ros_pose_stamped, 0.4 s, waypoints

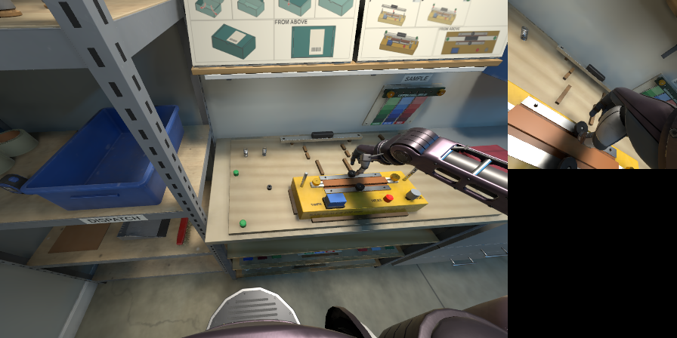R 478 -368 128, 0 0 -100, 99 -12 0, 19, tips 13 18 104, 13 61 105, 5 36 62, -8 34 55, -18 33 50. Base. Camera 129 -9 546, 66 -4 -75, -7 -100 0
pose: {position: {x: 0.4779, y: -0.3682, z: 0.1281}, orientation: {x: -0.749, y: -0.663, z: 0.000, w: 0.000}}
gripper: {position: 0.0185}
thumb: {thumb_x: 0.0131, thumb_y: 0.0177, thumb_z: 0.1044}
index: {index_x: 0.0130, index_y: 0.0613, index_z: 0.1048}
middle: {middle_x: 0.0054, middle_y: 0.0363, middle_z: 0.0621}
ring: {ring_x: -0.0084, ring_y: 0.0340, ring_z: 0.0554}
little: {little_x: -0.0180, little_y: 0.0326, little_z: 0.0497}
base: {forward: 0.0000, left: 0.0000, turn_left: 0.000}

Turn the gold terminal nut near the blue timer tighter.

pose: {position: {x: 0.4652, y: -0.3106, z: 0.1430}, orientation: {x: -0.571, y: -0.821, z: 0.001, w: 0.000}}
thumb: {thumb_x: 0.0124, thumb_y: 0.0177, thumb_z: 0.1050}
index: {index_x: 0.0124, index_y: 0.0613, index_z: 0.1056}
middle: {middle_x: 0.0054, middle_y: 0.0373, middle_z: 0.0621}
ring: {ring_x: -0.0084, ring_y: 0.0340, ring_z: 0.0558}
little: {little_x: -0.0180, little_y: 0.0326, little_z: 0.0495}
